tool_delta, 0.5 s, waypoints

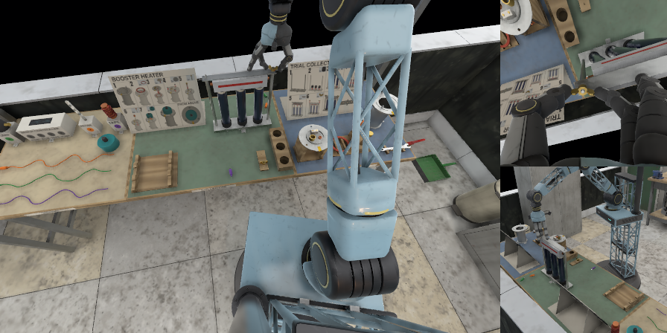R 100 577 807, 0 100 -1, -98 0 21, 40, tips 0 -34 176, 30 97 176, 0 29 177, -30 94 176. Camera 1688, 0 88 47, 100 0 0

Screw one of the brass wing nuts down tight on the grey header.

R517538497500500515502t500500500i500509495m500501500r500509495
